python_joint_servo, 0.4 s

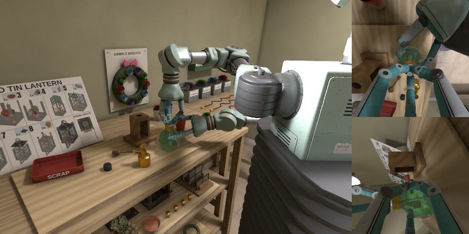R joints 57 -18 -91 78 -147 18 46, 321 438 76, -1 98 -21, -50 -19 -85, 49, tips 0 -8 147, 9 3 147, -69 39 148. L joints 97 -10 83 130 43 111 98, 287 440 136, 0 0 -100, -25 -97 0, 11, tips 0 10 147, 10 -5 147, -16 -9 147. Torso joints 349. Base. Camera -471 429 450, 93 -1 -37, 0 -100 2
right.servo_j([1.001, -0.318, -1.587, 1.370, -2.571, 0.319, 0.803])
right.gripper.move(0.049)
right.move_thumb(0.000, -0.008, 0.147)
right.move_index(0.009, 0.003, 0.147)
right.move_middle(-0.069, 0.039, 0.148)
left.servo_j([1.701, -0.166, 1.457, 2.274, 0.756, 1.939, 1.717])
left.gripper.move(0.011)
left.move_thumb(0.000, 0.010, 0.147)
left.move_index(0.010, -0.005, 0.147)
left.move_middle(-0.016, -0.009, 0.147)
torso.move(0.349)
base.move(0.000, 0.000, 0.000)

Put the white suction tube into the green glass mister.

right.servo_j([1.001, -0.319, -1.588, 1.369, -2.571, 0.319, 0.803])
right.gripper.move(0.034)
right.move_index(-0.004, 0.008, 0.142)
right.move_middle(-0.052, 0.030, 0.153)
left.servo_j([1.743, -0.162, 1.433, 2.262, 0.708, 1.938, 1.721])
left.gripper.move(0.041)
left.move_thumb(0.000, 0.029, 0.146)
left.move_index(0.025, -0.015, 0.146)
left.move_middle(-0.030, -0.017, 0.147)
